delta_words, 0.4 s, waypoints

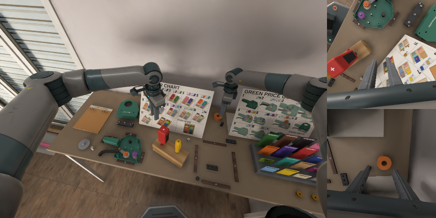R 379 672 568, 6 100 -4, 40 1 92, 66. L -46 566 443, -1 100 -1, -52 0 86, 26. Base. Camera 763, 0 76 65, 100 0 0

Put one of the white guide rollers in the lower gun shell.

R right 1 down 42 away 3 cw 5 tipright 1 L right 121 down 62 near 26 tipaway 1 ccw 4 tipright 1 B500500500
